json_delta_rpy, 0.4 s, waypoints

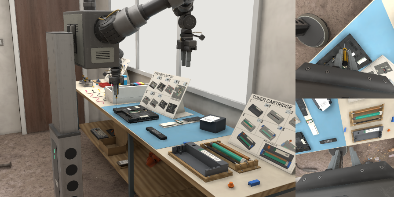R 449 -290 1242, 0 0 -100, -1 -100 0, 30. L 366 422 956, 0 0 -100, 84 54 0, 14. Base. Camera -498 -1609 1457, 47 85 -24, 88 -48 0

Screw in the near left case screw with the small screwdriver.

{"right": {"position": {"x": 0.1, "y": -0.2, "z": -0.2}}, "left": {"position": {"x": 2.0, "y": 1.6, "z": -0.4}, "rotation": {"roll": 0.0, "pitch": 0.0, "yaw": 52.9}, "grip": 0.00}}
